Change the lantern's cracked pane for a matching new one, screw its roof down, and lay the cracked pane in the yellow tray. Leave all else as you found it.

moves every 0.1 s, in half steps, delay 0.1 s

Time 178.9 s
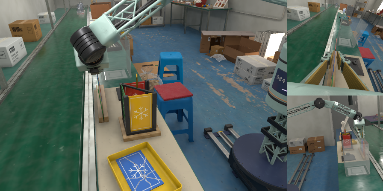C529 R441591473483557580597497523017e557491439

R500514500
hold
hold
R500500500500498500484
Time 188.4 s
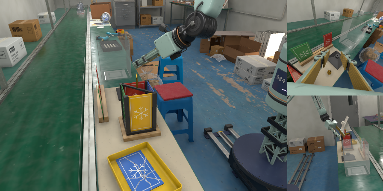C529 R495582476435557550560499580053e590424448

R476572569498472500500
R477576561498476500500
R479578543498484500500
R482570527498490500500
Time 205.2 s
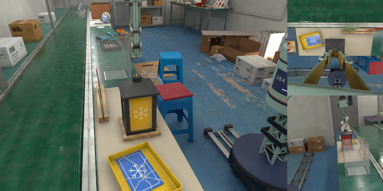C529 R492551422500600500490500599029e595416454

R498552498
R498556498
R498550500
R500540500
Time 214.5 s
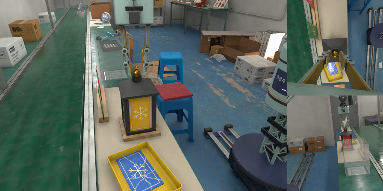C529 R492569422500600500599500510039e589423452

R500502500502418500500
R500500500502418500500
R500500500500420500500
R500500500500420500500
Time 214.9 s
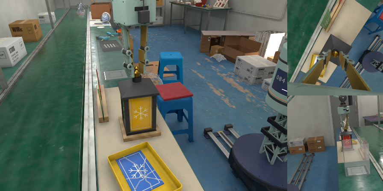C529 R492569422500600501576500565039e589423452

R500500500500420500500
R500500500500418500500
R500500500500418500500
R500500500500424500500
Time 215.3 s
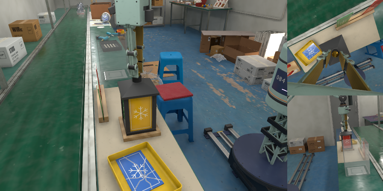C529 R492569422500600500526500597039e589423452

R500500500500452500500
hold
hold
R500500500500502500461
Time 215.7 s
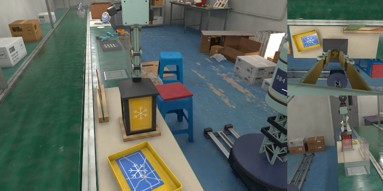C529 R492569422500600500489500599039e589423452

hold
hold
hold
R500500500
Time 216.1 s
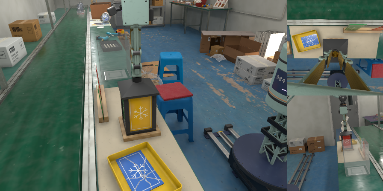C529 R492569422500600500490500599029e589423452

hold
R500500500500506500500
R500500500500534500500
R500500500500564500500
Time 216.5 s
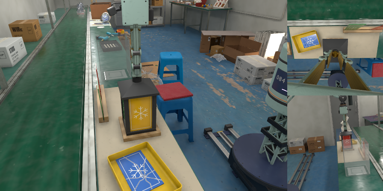C529 R492569422500600500494500600029e589423452

R500500500500578500500
R500500500500580500500
R500500500500582500500
R500500502500582500500
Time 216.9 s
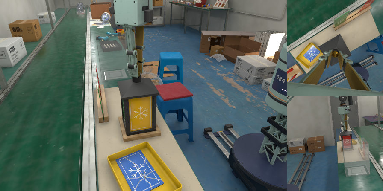C529 R492569422500600500549500587029e589423452

R500500502500580500500
R500500500500580500500
R500500500500582500500
R500500500500582500500
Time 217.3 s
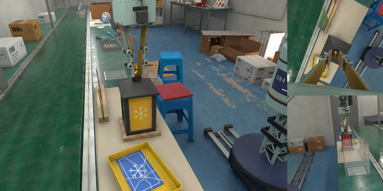C529 R492569422500600501590500544029e589424452

R500500502500582500500
R500500500500580500500
R500500500500580502500
R500500500500582502500
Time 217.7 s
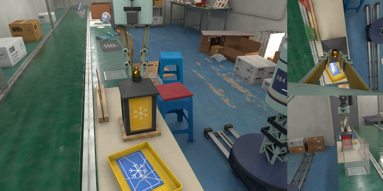C529 R492569422500600501599500486029e588424452

R500500502500582500500
R500500502500580500500
R500500500500580502500
R500500500500582500500
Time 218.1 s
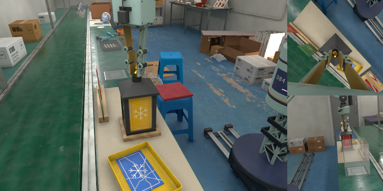C529 R492569422500600500573500432029e588424452

R500500500500582500500
R500500500500582500500
R500500500500582500500
R500500500500582500500
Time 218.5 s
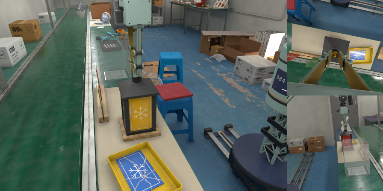C529 R492569422500600500521500402029e589424452

R500500500500580500500
R500500500500580500500
R500500500500582500500
R500500500500582500500
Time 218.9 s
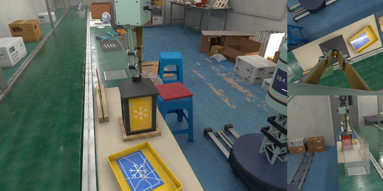C529 R492569422500600500463500407029e589424452

R500500500500582500500
R500500500500582500500
R500500500500580500500
R500500500500582500500
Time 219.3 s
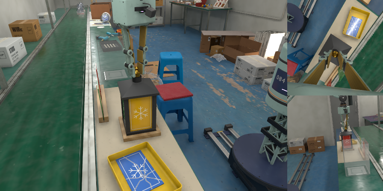C529 R492569422500600500416500445029e589424452

R500500500500582500500
R500500500500582500500
R500500500500580500500
R500500500500580502500
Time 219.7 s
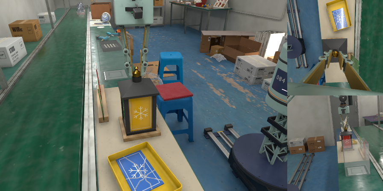C529 R492569422500600500400500503029e588424452

R500500500500582500500
R500500500500582500500
R500500500500580500500
R500500500500582502500
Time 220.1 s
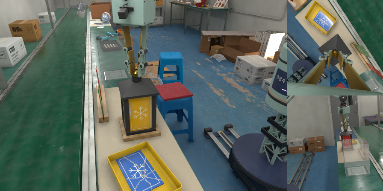C529 R492569422500600500419500558029e588424452

R500500500500578500500
R500500500500548500500
hold
hold
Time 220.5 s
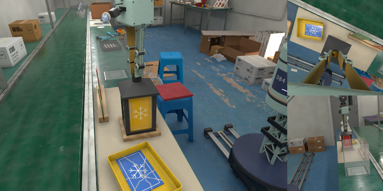C529 R492569422500600500452500588029e589424452

hold
R500500500500500500510
hold
hold
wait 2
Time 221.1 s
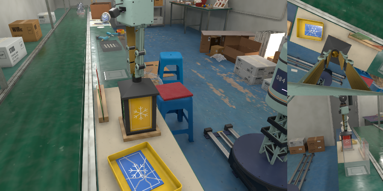C529 R492569422500600500452500587039e588424452

hold
R500500500500482500500
R500500500500450500500
R500500500500426500500
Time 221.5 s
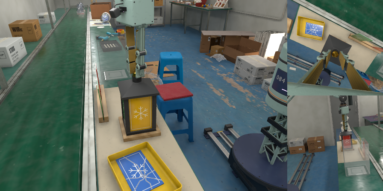C529 R492569422500600500444500583039e588424452

R500500500500418500500
R500500500500418500500
R500500500500418500500
R500500500500418500500
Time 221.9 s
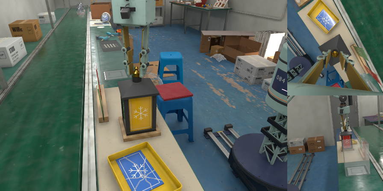C529 R492569422500600500407500536039e589424452

R500500500500420500500
R500500500500420500500
R500500500500418500500
R500500500500418500500
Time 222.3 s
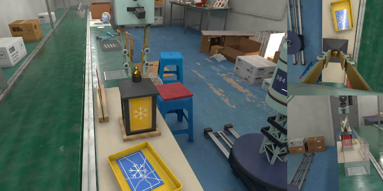C529 R492569422500600500403500477039e589424452

R500500500500420500500
R500500500500420500500
R500500500500420500500
R500500500500418500500
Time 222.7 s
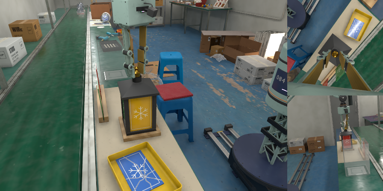C529 R492569422500600500433500426039e589424452

R500500500500418500500
R500500500500418500500
R500500500502418500500
R500500500502420500500
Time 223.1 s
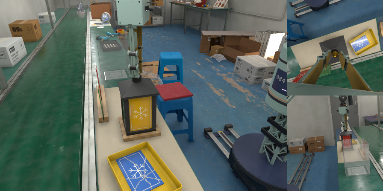C529 R492569422500600500487500401039e589424452

R500500500500420500500
R500500502500420500500
R500500502500418500500
R500500500500418500500
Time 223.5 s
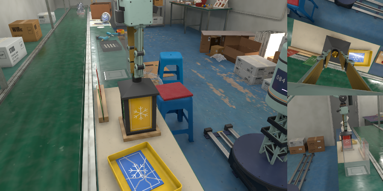C529 R492569422500600500545500411039e589424452

R500500500500418500500
R500500500500420500500
R500500498500420500500
R500500500500420500500
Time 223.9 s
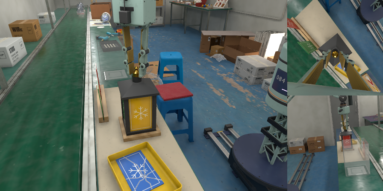C529 R492569422500600500588500452039e589423452

R500500500500418500500
R500500500502418500500
R500500500502418500500
R500500500500420500500
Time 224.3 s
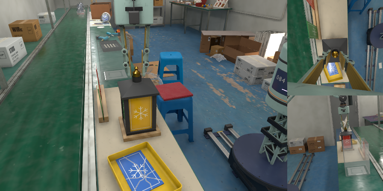C529 R492569422500600500599500510039e589424452

R500500500500420500500
R500500500500420500500
R500500500500418500500
R500500502500418500500
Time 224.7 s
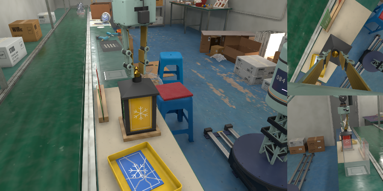C529 R492569422500600500576500565039e589424452

R500500500500418500500
R500500498500420500500
R500500500500420500500
R500500500500420500500
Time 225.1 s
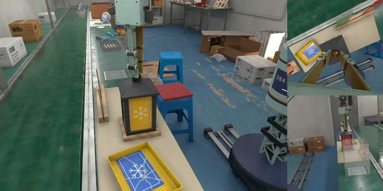C529 R492569422500600500526500597039e589424452

R500500500500436500500
R500500500500468500500
hold
hold
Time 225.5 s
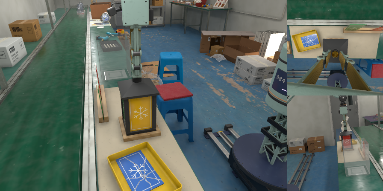C529 R492569422500600500489500599039e589424452

R500500500500502500461
hold
hold
hold
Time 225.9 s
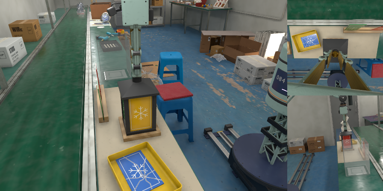C529 R492569422500600500490500599029e589423452

hold
hold
R500500500500518500500
R500500500500550500500
R500500500500572500500
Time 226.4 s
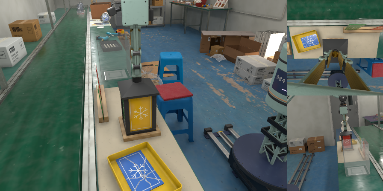C529 R492569422500600500495500600029e589424452

R500500500500580500500
R500500500500582500500
R500500500500582500500
R500500500500580500500
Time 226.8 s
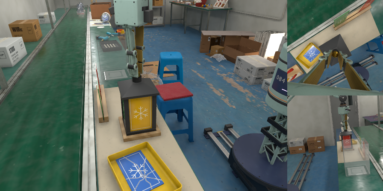C529 R492569422500600500549500587029e589424452

R500500500500580500500
R500500500500582500500
R500500500500582500500
R500500500500582500500
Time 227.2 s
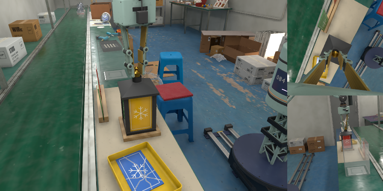C529 R492569422500600500590500544029e589424452

R500500500500582500500
R500500500500580500500
R500500500500580500500
R500500500500582502500
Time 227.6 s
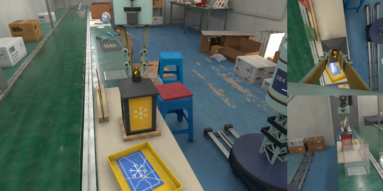C529 R492569422500600501599500485029e588424452

R500500500500582502500
R500500500500582500500
R500500500500582500500
R500500500500580500500
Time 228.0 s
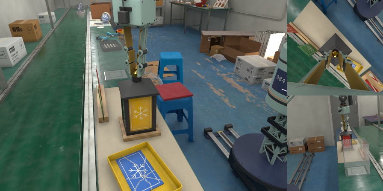C529 R492569422500600500573500432029e588424452

R500500500500580500500
R500500500500582500500
R500500500500582500500
R500500500500582500500
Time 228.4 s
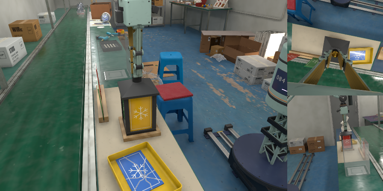C529 R492569422500600500522500402029e588424452

R500500500500582500500
R500500500500582500500
R500500500500582500500
R500500500500580500500
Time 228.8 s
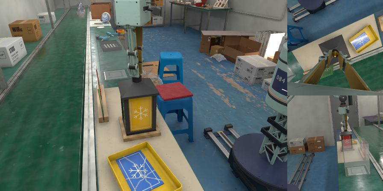C529 R492569422500600500462500408029e588424452

R500500500500580500500
R500500500500580500500
R500500500500582502500
R500500500500582502500
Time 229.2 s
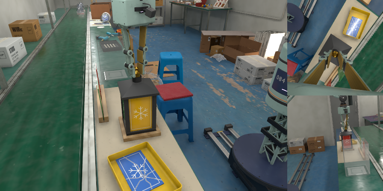C529 R492569422500600500417500445029e588424452

R500500500500582500500
R500500500500582500500
R500500500500580500500
R500500500500580500500
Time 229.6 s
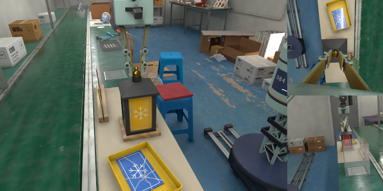C529 R492569422500600500400500503029e588424452

R500500500500582502500
R500500500500582502500
R500500500500582500500
R500500500500582500500
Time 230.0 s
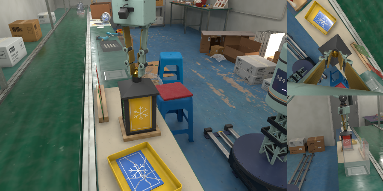C529 R492569422500600500419500558029e588424452

R500500500500562500500
R500500500500530500500
hold
hold
